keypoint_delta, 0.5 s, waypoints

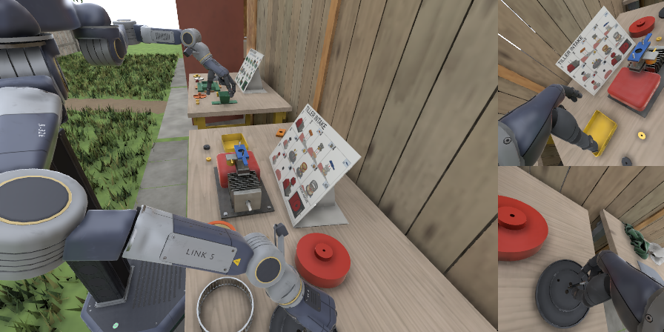R 135 543 210, -1 100 0, 97 1 -22, 12, tips 15 28 124, 15 65 125, 6 45 72, -10 41 65, -22 39 59. L -125 283 993, 0 100 0, -98 0 22, 94, tips 15 7 124, 24 -102 125, 6 -101 125, -10 -40 66, -21 -39 59. Base. Camera 606, 1 56 83, 100 -1 0

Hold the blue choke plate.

R496452503502501501502501501t500501500i500500500m500499501r500500501l500500500 L500500500504500499496500501t500500500i500500500m500500500r500500500l500500500 B500500500
